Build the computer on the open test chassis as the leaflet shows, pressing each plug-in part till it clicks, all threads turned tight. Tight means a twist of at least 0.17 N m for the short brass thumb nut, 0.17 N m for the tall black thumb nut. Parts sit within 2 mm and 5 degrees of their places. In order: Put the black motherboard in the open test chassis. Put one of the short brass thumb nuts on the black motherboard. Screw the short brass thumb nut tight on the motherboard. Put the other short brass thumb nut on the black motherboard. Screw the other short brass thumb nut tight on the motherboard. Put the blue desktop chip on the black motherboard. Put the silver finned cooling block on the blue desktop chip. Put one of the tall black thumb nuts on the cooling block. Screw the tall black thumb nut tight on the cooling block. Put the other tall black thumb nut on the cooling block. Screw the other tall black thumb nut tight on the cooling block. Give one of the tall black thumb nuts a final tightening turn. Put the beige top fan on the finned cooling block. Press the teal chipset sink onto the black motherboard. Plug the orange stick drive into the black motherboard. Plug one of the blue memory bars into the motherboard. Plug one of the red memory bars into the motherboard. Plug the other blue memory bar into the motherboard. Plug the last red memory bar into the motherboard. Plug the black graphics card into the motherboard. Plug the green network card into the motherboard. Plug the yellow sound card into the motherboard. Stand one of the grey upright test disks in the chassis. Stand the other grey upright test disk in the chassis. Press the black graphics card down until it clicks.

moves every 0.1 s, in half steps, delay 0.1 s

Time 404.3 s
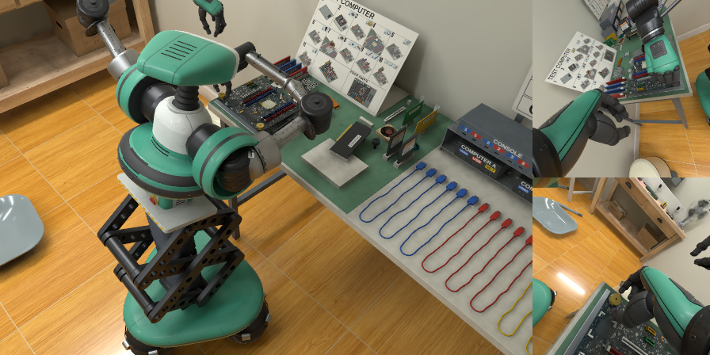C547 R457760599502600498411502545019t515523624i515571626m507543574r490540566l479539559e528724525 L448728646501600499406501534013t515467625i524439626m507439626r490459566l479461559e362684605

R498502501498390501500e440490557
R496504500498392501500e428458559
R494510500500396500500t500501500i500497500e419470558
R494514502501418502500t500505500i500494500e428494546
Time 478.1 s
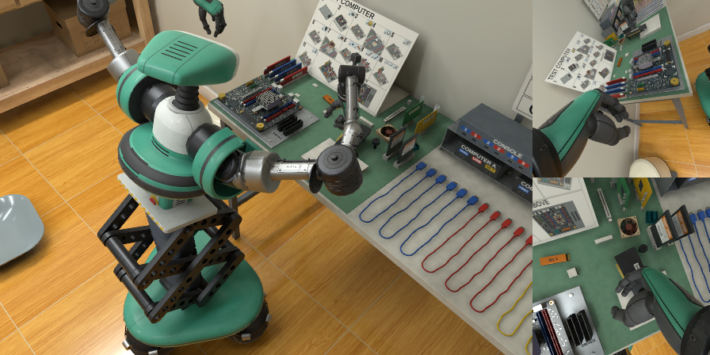C547 R555746540441569541569570482029t515525624i523569626m506570625r490540566l479539559e538705447 L448728646501600499406501534013t515467625i524439626m507439626r490459566l479461559e362684605

R590496415519548533500t500499500e480550435
R579502425517542528500
R555520447512530519500
R531534469504516511500
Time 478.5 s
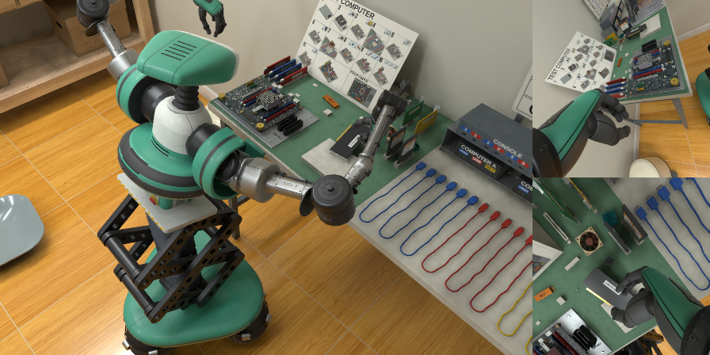C547 R568746528443554562551582475030t515525624i523569626m506570625r490540566l479539559e534715436 L448728645501600499406501534013t515467625i524439626m507439626r490459566l479461559e362683605

R513534489502506506500
R504526499
R498514501
hold
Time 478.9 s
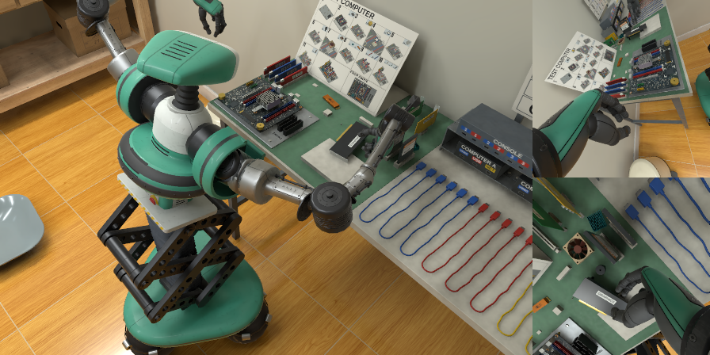C547 R570752527443552564548584474030t515525624i523569626m506570625r490540566l479539559e534717434 L448728646501600499406501534013t515467625i524439626m507439626r490459566l479461559e362683605

hold
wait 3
R501502502
R504506505
R504510505
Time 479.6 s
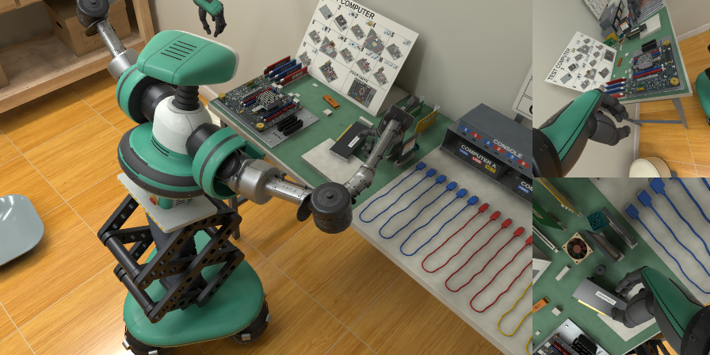C547 R570752527443552564548584474030t515525624i523569626m506570625r490540566l479539559e534717435 L448728646501600499406501534013t515467625i524439626m507439626r490459566l479461559e362683605

R504510505
R504510505500502500500
R502510506
R502510506
